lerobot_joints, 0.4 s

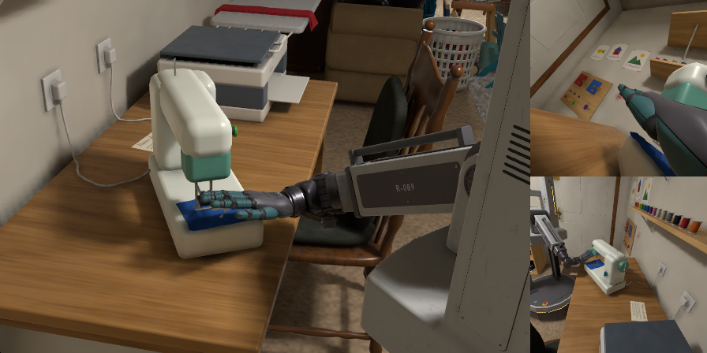R joints 4 60 34 88 -88 -114, 494 195 70, 0 77 -63, 14 63 76, 27, tips 56 103 75, 27 141 91, 5 150 97, -17 143 90, -40 121 81. Torso joints 616. Camera -368 718 738, 73 -50 -47, -55 -83 3
{"j1.pos": 4.0, "j2.pos": 60.0, "j3.pos": 33.5, "j4.pos": 88.2, "j5.pos": -87.8, "j6.pos": -113.5, "grip.pos": 29, "thumb_x.pos": 55.8, "thumb_y.pos": 103.5, "thumb_z.pos": 74.8, "index_x.pos": 27.1, "index_y.pos": 141.1, "index_z.pos": 91.3, "middle_x.pos": 4.6, "middle_y.pos": 149.8, "middle_z.pos": 96.5, "ring_x.pos": -16.8, "ring_y.pos": 143.3, "ring_z.pos": 90.4, "little_x.pos": -39.9, "little_y.pos": 120.6, "little_z.pos": 80.7, "t1.pos": 616.3}

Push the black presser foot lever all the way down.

{"j1.pos": 4.1, "j2.pos": 59.0, "j3.pos": 38.9, "j4.pos": 88.0, "j5.pos": -87.7, "j6.pos": -114.4, "grip.pos": 29, "thumb_x.pos": 55.7, "thumb_y.pos": 103.5, "thumb_z.pos": 74.8, "index_x.pos": 27.0, "index_y.pos": 140.0, "index_z.pos": 91.6, "middle_x.pos": 4.6, "middle_y.pos": 149.4, "middle_z.pos": 97.3, "ring_x.pos": -17.2, "ring_y.pos": 140.9, "ring_z.pos": 93.1, "little_x.pos": -39.8, "little_y.pos": 120.3, "little_z.pos": 80.3, "t1.pos": 616.2}
